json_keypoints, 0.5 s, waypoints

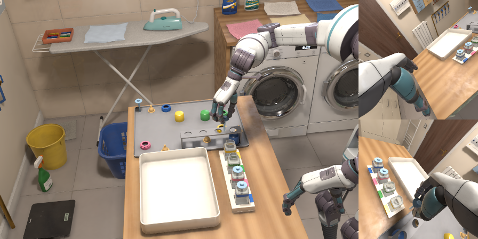R 532 -313 207, 1 -1 -100, 97 26 0, 32, tips 21 31 153, 34 84 155, 9 84 154. L 599 353 352, 1 1 -100, -87 50 0, 119, tips 21 14 152, 30 -130 154, 6 -130 154. Base. Camera 1193 942 1268, -27 -75 -60, -92 38 -6
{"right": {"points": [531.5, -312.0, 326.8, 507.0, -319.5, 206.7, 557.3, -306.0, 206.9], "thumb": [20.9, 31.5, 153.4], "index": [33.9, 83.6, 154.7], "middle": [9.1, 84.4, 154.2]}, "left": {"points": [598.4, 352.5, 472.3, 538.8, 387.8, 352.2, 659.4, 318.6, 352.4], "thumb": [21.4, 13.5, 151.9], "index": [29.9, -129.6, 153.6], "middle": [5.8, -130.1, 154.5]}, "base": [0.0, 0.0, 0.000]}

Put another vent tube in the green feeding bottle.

{"right": {"points": [563.5, -171.3, 317.9, 546.4, -179.0, 197.9, 581.7, -166.0, 197.9], "thumb": [20.6, 35.5, 152.0], "index": [33.6, 81.5, 154.3], "middle": [9.1, 83.1, 154.2]}, "left": {"points": [598.6, 352.9, 471.9, 539.0, 388.0, 351.7, 659.6, 318.8, 352.2]}}
